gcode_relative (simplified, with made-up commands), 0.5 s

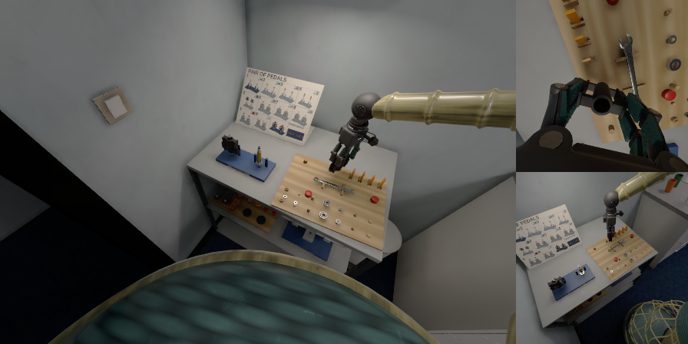R 752 -182 117, 0 -1 -100, -71 70 0, 71. Camera 125 18 683, 62 16 -76, 25 -97 0

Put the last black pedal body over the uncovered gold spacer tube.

G91 G1 X-6.2 Y39.4 Z48.1 A-0.3 B-0.1 C12.6 S60.5
